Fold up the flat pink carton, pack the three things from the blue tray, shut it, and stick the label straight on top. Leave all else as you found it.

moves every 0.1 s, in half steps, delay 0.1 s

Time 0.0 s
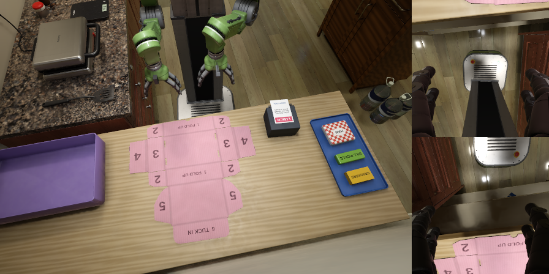C564 R444700405500600500600500507126t518426647i518574647m482574647r482426647e434665476 L502700417500600500400500494126t518574647i518426647m482426647r482574647e535665481

hold
B505501498
B516502493
R501500498 L501500498 B527503488
B532503486
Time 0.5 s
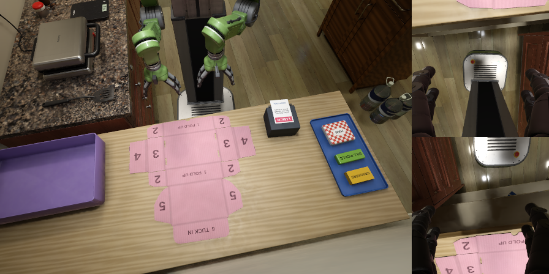C564 R443699403500600499600500505126t518426647i518574647m482574647r482426647e434665474 L502699414500600499400500495126t518574647i518426647m482426647r482574647e536665478

B526502489
B513501494
hold
hold
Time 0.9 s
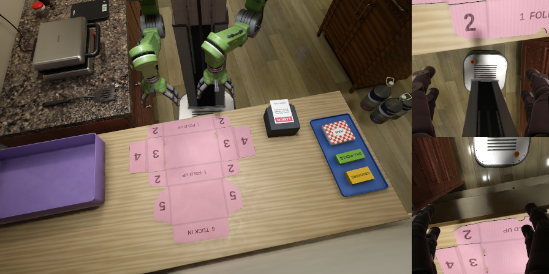C564 R443700392500600501600500502126t518426647i518574647m482574647r482426647e435665465 L501700401500600501400500498126t518574647i518426647m482426647r482574647e537665466

hold
hold
hold
hold
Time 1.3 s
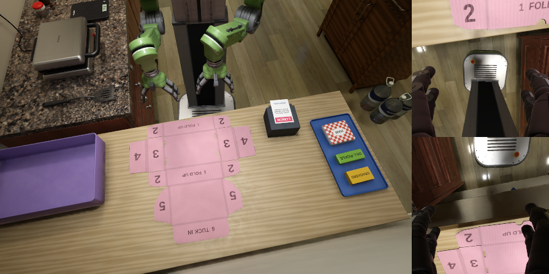C564 R442699396500600499600500503126t518426647i518574647m482574647r482426647e435665466 L501699405500600499400500498126t518574647i518426647m482426647r482574647e537665466

hold
hold
hold
R497502460497498498500t500503500i500498500m500498500r500502500 L518502460498474503500t500497500i500503500m500503500r500497500
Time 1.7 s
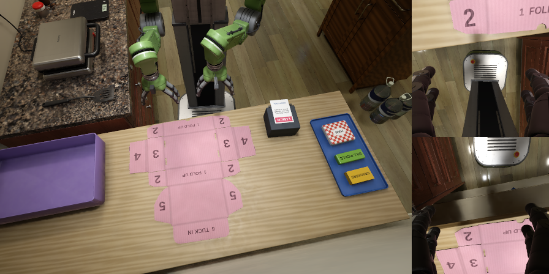C564 R442699394500600500600500503126t518426647i518574647m482574647r482426647e435665465 L501699403500600500400500498126t518574647i518426647m482426647r482574647e537665466

R494506412493496496500t500508500i500492500m500492500r500508500 L538506409499446506500t500492500i500509500m500509500r500491500
R495508387492494493500t500512500i500488500m500488500r500512500 L547508384498434508500t500488500i500512500m500512500r500488500
R494510384492494493500t500511500i500489500m500489500r500511500 L548510382496436507500t500489500i500511500m500511500r500489500
R494506389491496495500t500508500i500489500m500489500r500511500e500508410 L546508386494436506500t500492500i500511500m500511500r500489500e489512421
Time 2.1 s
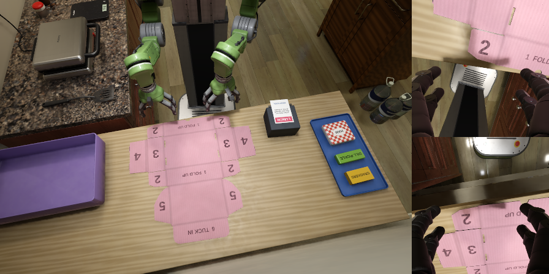C564 R442701376504600496600496506112t518436647i518564647m482564647r482436647e436668452 L509701385496600498408495461112t518564647i518436647m482436647r482564647e532668456

R493504395490496494500t500506500i500489500m500489500r500511500e498496418 L545504392493434505500t500494500i500511500m500511500r500489500e496496425
R493504398488496493500t500504500i500489500m500489500r500511500e497496457 L545504395493434505500t500495500i500511500m500511500r500489500e500498427
R494504396488496493500t500505500i500489500m500489500r500511500 L545504395490436506500t500495500i500511500m500511500r500489500
R494504391491494495500t500507500i500489500m500489500r500511500 L545506392491436504500t500493500i500511500m500511500r500489500
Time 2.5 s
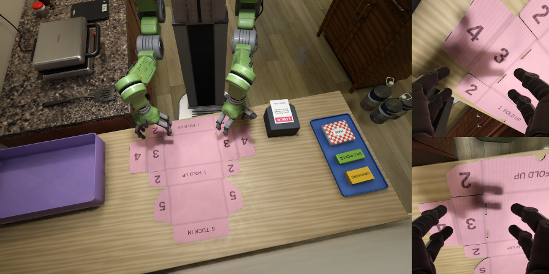C564 R440703353508599490599492509091t518444647i518551647m482551647r482449647e436667434 L518703361494600493436490423091t518556647i518449647m482449647r482551647e531669439

R494506389491494495500t500508500i500496500m500496500r500504500 L545508388489434503500t500492500i500504500m500504500r500496500
R494508391490496494500t500509500i500496500m500496500r500504500 L545506388490434501500t500491500i500505500m500505500r500495500
R494506393488496493500t500509500i500497500m500497500r500503500 L545504392490434501500t500491500
R493504395488496493500t500500499i500494499m500494499r500506499 L545504392488434500500t500499500i500507500m500507500r500493500
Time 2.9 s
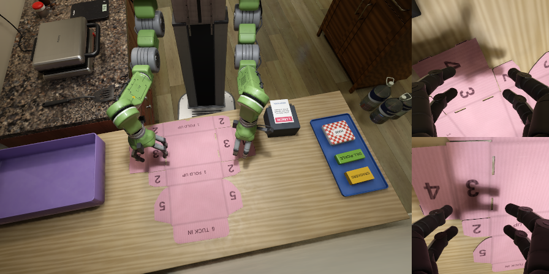C564 R439705329513598487598489514074t518454647i518544647m482544647r482456647e434664415 L528705337497599486479485403074t518546647i518457647m482457647r482544647e533670421

R495502403490496494500t500512499i500475496m500475496r500525496 L540504401488440500500t500488499i500525496m500525496r500475496
R498500439t500501500i500499500m500499500r500501500 L525500439491462500500t500499500i500501500m500501500r500499500
R498498478t500503500 L510498478494484499500t500498500i500495500m500495500r500505500
R499496502496500500500
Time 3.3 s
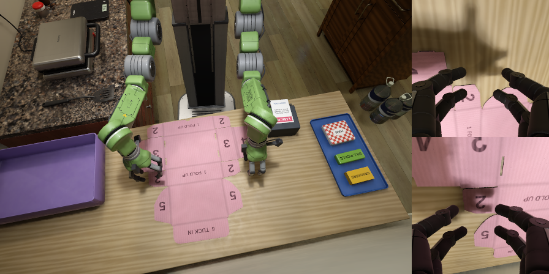C564 R438706312517597483598486517060t518460647i518535647m482535647r482465647e432658399 L536706320503598481514480403059t518540647i518465646m482465646r482535646e534667407

R501494507
hold
hold
hold
